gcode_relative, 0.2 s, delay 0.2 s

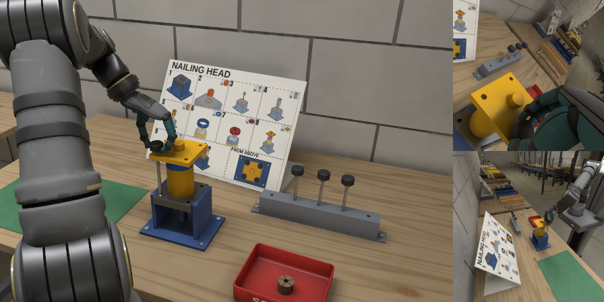R 460 148 221, 0 1 -100, 10 -99 -1, 25, tips 14 20 105, 20 58 106, 5 58 105. Base. Camera -177 -264 605, 82 33 -47, 38 -92 0

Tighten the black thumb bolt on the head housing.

G91 G1 X-0.5 Y-0.1 Z0.1 A-0.2 B-0.3 C23.7 S30.7
